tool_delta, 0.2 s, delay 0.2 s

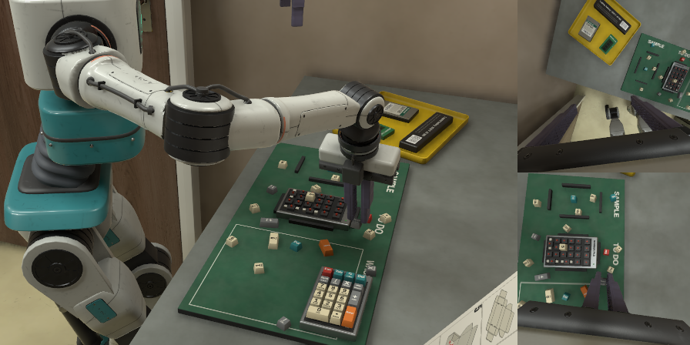R 189 706 989, 11 97 23, 91 0 -41, 14. L 76 480 1460, 0 100 0, 15 0 -99, 128. Base. Camera 1580, 0 53 85, 100 -1 0

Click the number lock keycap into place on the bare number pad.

R540469509481500575494 L500500500 B500500500
